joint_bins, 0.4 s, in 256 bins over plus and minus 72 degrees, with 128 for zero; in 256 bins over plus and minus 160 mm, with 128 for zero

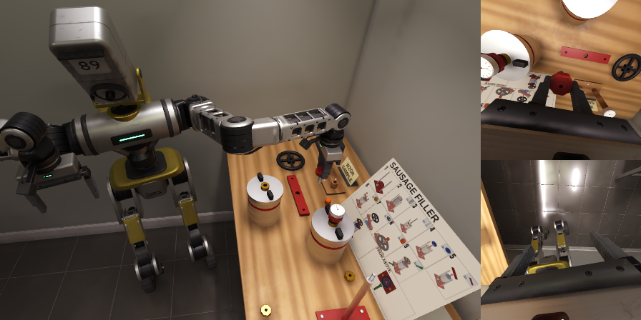R joints 136 50 -99 122 -51 97 -108, 296 -171 362, 0 0 -100, 0 -100 0, 110. L joints 107 4 93 88 -107 -87 -19, 350 552 242, 1 0 -100, -95 31 0, 38. Torso joints 381. Base. Camera 864 66 891, -69 26 -67, 37 93 -1

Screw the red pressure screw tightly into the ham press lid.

128 128 128 128 128 128 128 255 128 98 118 161 126 120 185 60 128 128 128 128
